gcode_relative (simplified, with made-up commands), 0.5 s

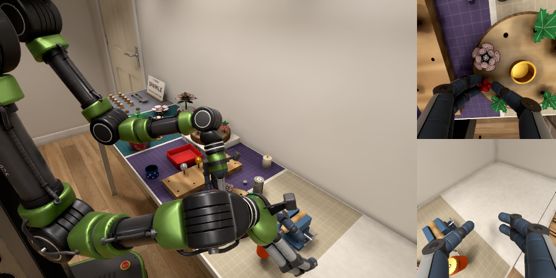R 571 -465 171, 69 -35 -63, -45 -89 0, 42, tips 0 -30 146, 12 29 147, -12 29 147. L 518 -137 60, -1 5 -100, 7 -100 -5, 17, tips 0 17 145, 12 -17 146, -12 -17 147. Base. Camera 301 -690 597, 29 81 -50, 94 -34 -1

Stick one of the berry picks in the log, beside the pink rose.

T1 G91 G1 X0.0 Y0.0 Z0.0 A0.0 B0.0 C0.0 S42.6
T2 G91 G1 X0.0 Y0.0 Z0.0 A0.0 B0.0 C0.0 S18.0
T2 M100 (thumb) 0.0 4.2 1.3
T2 M100 (index) 0.0 -4.6 1.2
T2 M100 (middle) 0.0 -5.0 1.2
